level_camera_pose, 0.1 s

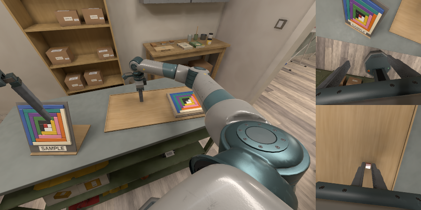R -119 553 637, 0 100 0, -20 0 98, 22. L -375 257 175, 0 100 0, 77 0 64, 128. Base. Head -40 44. Camera 1440, 0 70 72, 100 0 0
R470638409500600500480500598022 L406564294500600500577500564128 B500500500 E500500

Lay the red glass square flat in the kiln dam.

R470639409
